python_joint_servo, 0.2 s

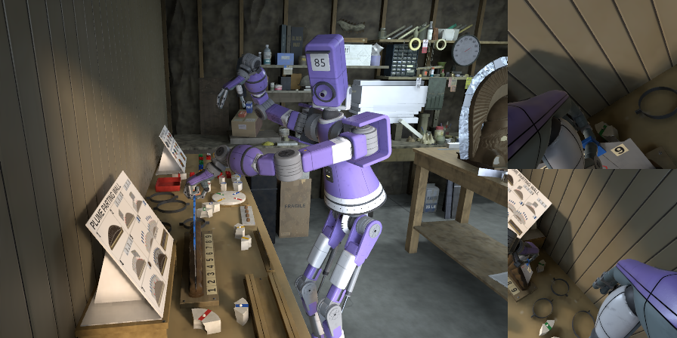R joints 127 82 -49 112 -84 111 -149, 338 -371 535, 1 1 -100, 100 0 1, 96, tips 15 -12 123, 21 106 124, 4 106 125, -13 107 122. L joints 96 1 -87 70 38 -67 65, 603 -125 194, 11 -1 -99, -97 20 -11, 0, tips 17 -38 105, 19 -54 109, 6 -44 63, -10 -43 56. Torso joints 486. Base. Camera 986 1230 737, -41 -87 -28, -90 43 1
right.servo_j([2.217, 1.423, -0.863, 1.957, -1.465, 1.938, -2.602])
right.gripper.move(0.096)
right.move_thumb(0.015, -0.012, 0.123)
right.move_index(0.021, 0.106, 0.124)
right.move_middle(0.004, 0.106, 0.125)
right.move_ring(-0.013, 0.107, 0.122)
left.servo_j([1.677, 0.019, -1.510, 1.215, 0.663, -1.173, 1.141])
left.gripper.move(0.000)
left.move_thumb(0.017, -0.038, 0.105)
left.move_index(0.019, -0.054, 0.109)
left.move_middle(0.006, -0.044, 0.063)
left.move_ring(-0.010, -0.043, 0.056)
torso.move(0.486)
base.move(0.000, 0.000, 0.000)

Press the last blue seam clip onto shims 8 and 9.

right.servo_j([2.217, 1.425, -0.863, 1.959, -1.464, 1.938, -2.600])
left.servo_j([1.679, 0.024, -1.508, 1.227, 0.664, -1.181, 1.143])
